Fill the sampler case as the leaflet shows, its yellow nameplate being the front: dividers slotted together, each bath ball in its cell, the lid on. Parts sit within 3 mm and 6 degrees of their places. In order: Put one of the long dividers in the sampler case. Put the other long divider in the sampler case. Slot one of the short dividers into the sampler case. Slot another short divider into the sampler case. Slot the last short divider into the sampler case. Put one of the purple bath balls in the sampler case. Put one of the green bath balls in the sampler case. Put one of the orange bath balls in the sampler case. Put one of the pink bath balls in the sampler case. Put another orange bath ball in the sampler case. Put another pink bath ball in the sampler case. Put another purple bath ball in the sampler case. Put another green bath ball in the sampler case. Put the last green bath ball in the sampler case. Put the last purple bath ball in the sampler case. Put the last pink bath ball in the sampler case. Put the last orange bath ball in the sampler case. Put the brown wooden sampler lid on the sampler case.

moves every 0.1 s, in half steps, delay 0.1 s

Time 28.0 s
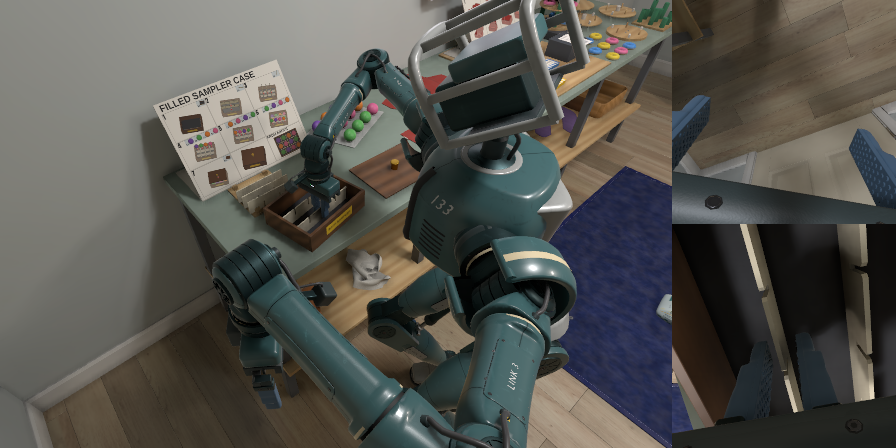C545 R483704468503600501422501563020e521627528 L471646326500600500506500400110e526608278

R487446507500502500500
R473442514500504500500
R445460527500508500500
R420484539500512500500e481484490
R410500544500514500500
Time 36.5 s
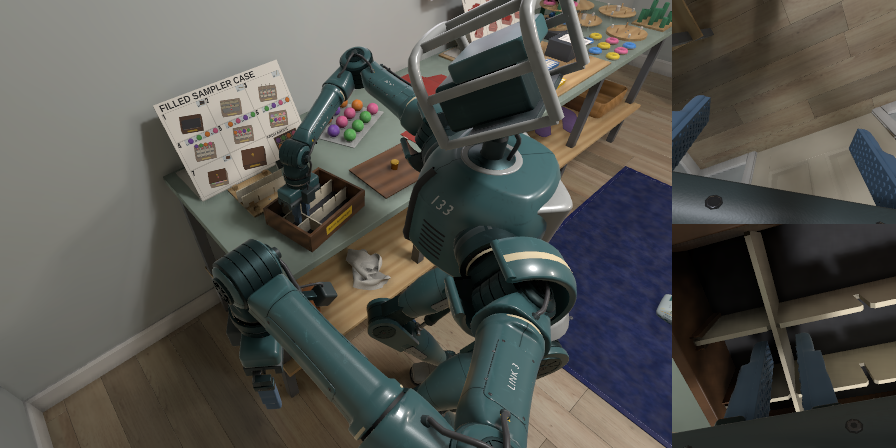C545 R469705462502600500563499577020e509623520 L471646326500600500506500400110e526608278

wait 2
R500482500
R500464502500498500500
R497454506500492500500
R491452509500486500500
R482462517500476500500
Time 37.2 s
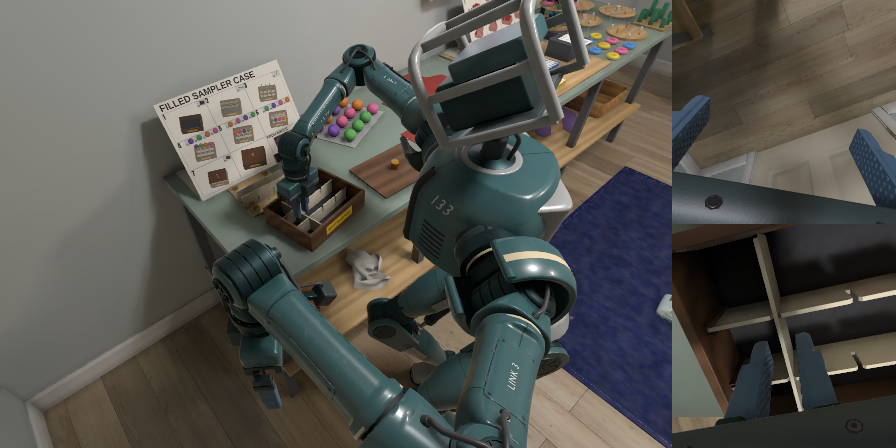C545 R469697463502600500560499580020e512620522 L471646326500600500506500400110e526608278

R478478522500468500500e508488503
R476490526502466500500e504494502
R475496528502464500500e500500500
R473502528502464500500
R473502528502464502500
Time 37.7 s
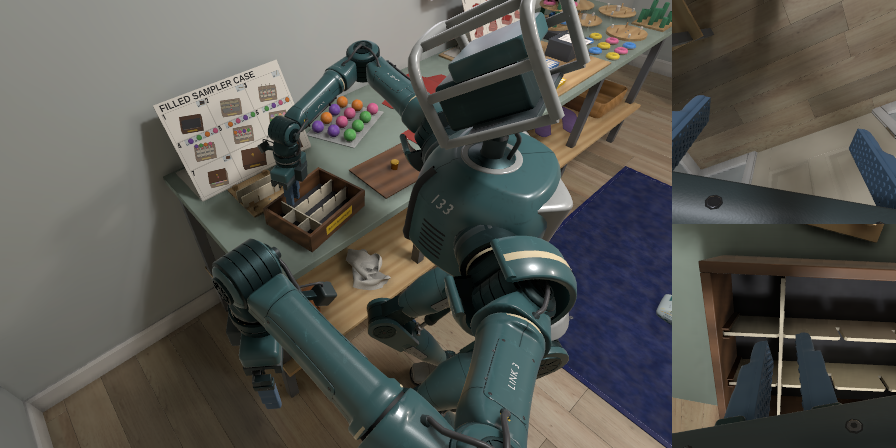C545 R463692469502600500533499594020e513619522 L471646326500600500506500400110e526607278

R473502528502464502500
R473502528500466500500
R473502528500466500500
R473500528502464502500
R473500528502464502500
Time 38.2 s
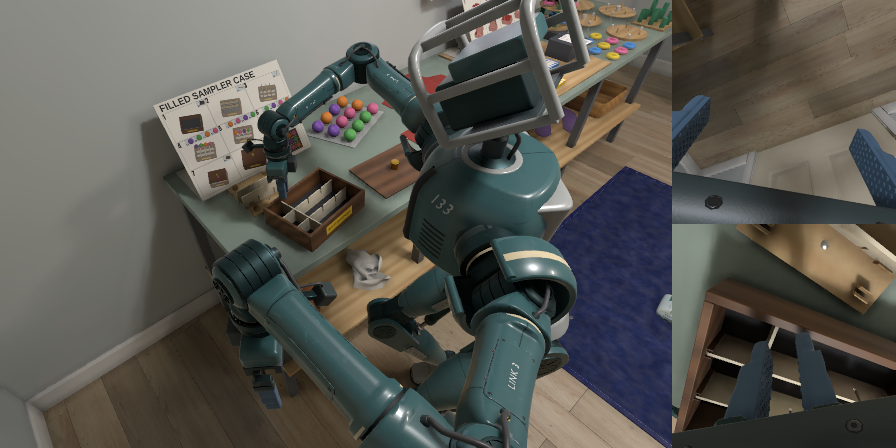C545 R455693477502600500501500600020e512621523 L471646326500600500506500400110e526607278

R471502528502464500500
R471502528502464500500
R473502528502464500500
R475500528502464500500
R473500528502464502500
